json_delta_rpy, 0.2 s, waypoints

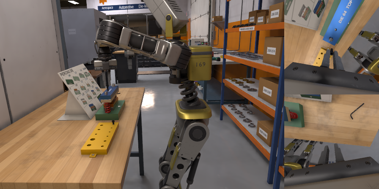R 337 -385 1083, 0 0 -100, 34 -94 0, 18. L 400 65 1062, 0 0 -100, -97 -26 0, 12. Base. Camera 133 1147 1283, 8 -96 -25, -100 -7 -4

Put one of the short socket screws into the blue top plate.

{"right": {"position": {"x": -0.1, "y": 0.1, "z": 0.0}}, "left": {"position": {"x": 11.0, "y": -42.9, "z": 24.0}, "rotation": {"roll": -0.2, "pitch": -0.2, "yaw": 0.0}, "grip": 0.00}, "base": {"forward": -0.1, "left": 0.0, "turn_left": 0.0}}
